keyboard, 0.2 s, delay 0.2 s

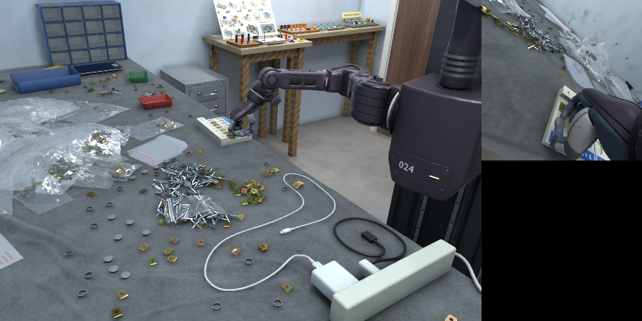R 4 502 1154, 0 100 0, -95 0 -31, 6, tips 14 25 90, 15 50 92, 6 37 58, -8 35 51, -18 34 46. Base. Camera 512, 0 45 89, 100 -1 0

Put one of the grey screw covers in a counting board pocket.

> r1 z2 thumb -1 -4 1 index 0 5 1
